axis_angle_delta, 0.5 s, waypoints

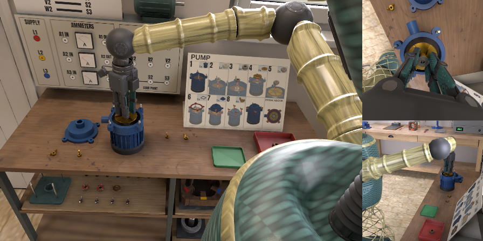R 709 115 162, 0 1 -100, 60 -80 0, 24. Base. Camera -17 257 693, 71 -35 -62, -38 -92 7

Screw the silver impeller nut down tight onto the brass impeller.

position: 0.0 0.0 0.2; rotation: 0.00 0.00 -1.00 12.5; gripper: 0.0
base: 0.0 0.0 0.0
